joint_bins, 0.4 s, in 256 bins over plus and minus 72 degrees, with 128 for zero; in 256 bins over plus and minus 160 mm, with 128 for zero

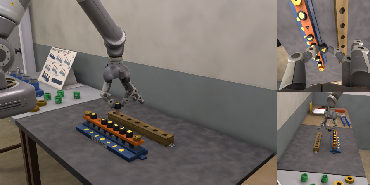R joints -9 28 -19 120 6 39 -14, 519 -64 1008, 1 -1 -100, 96 -29 1, 23, tips 0 -25 175, 30 101 174, 0 22 178, -30 106 171. Torso joints 879. Camera -182 -915 1382, 67 69 -29, 71 -70 0

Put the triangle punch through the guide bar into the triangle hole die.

111 123 126 144 135 116 157 14 128 128 128 128 128 128 128 128 128 128 128 128 128
